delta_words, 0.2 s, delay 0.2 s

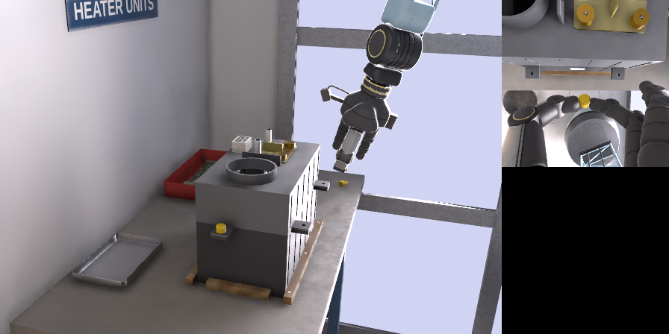R 209 403 1099, -27 95 15, 33 -6 94, 14, tips 0 -22 158, 30 101 173, 0 16 160, -30 101 173. Base. Camera 651, 1 35 94, 100 -2 0

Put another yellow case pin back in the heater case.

R left 7 up 7 near 12 tipaway 1 tipleft 4 close 14t500503499i500498501m500495497r500498501 B500500500
